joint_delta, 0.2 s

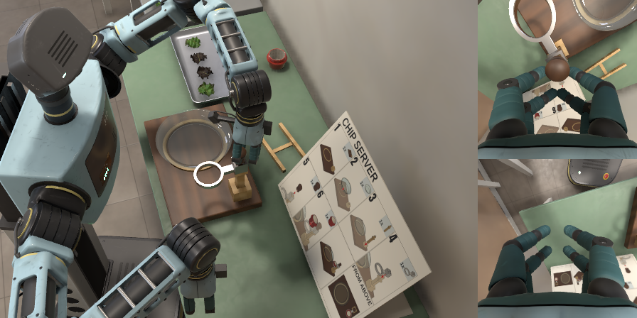R joints 142 77 -122 125 -70 99 130, 362 -300 200, 0 1 -100, -12 99 1, 18, tips 19 -17 131, 19 17 131, -19 17 131, -19 -17 131. L joints 122 22 -105 95 -61 86 149, 439 42 210, 0 0 -100, 16 99 0, 27, tips 18 22 131, 19 -22 131, -19 -7 126, -19 7 126. Torso joints 668. Base. Camera 455 -683 1200, -3 58 -81, 100 6 1

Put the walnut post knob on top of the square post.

R500500500500499499500500t500500500m500500500r500501500 L493503494508492489503485t500488496i500520492m500502499r500498499 B500500500
